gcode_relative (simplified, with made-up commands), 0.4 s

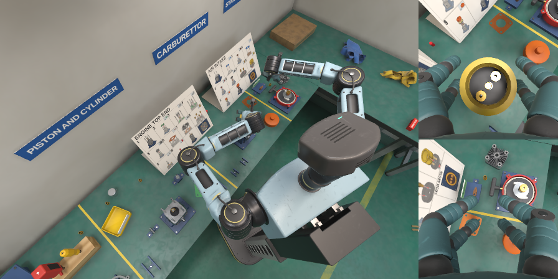R 606 -375 259, 29 -50 -82, -85 -52 1, 26, tips 19 -21 131, 19 21 131, -19 21 131, -19 -21 131. L 473 -127 225, 54 -36 -76, -55 -83 -1, 70, tips 18 43 131, 19 -43 131, -19 -45 131, -19 45 131. Base. Camera 56 337 1144, 38 -22 -90, -49 -87 0

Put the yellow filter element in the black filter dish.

T1 G91 G1 X0.0 Y0.0 Z0.0 A0.0 B0.0 C0.0 S26.1
T2 G91 G1 X-0.6 Y0.2 Z-6.7 A0.0 B0.0 C0.0 S70.7
T2 M100 (middle) 0.0 1.2 -0.1
T2 M100 (ring) 0.0 -0.9 0.0
